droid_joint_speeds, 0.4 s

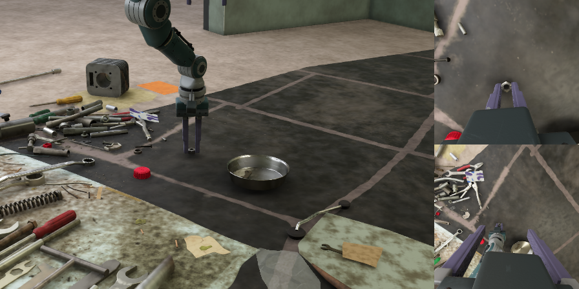R joints 81 -5 -85 68 -100 92 -108, 345 51 386, 0 0 -100, 0 -100 0, 80. L joints 7 -1 -42 45 1 -47 47, 213 84 22, 9 0 -100, 11 -99 1, 18. Torso joints 23. Camera -1267 44 624, 93 -2 -37, -1 -100 2

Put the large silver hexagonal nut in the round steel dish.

[0.00, 0.01, 0.00, 0.01, 0.00, 0.00, 0.00, 0.00, -0.51, 0.20, 0.03, 1.29, -0.05, -0.71, 0.37, 1.00, -0.001]
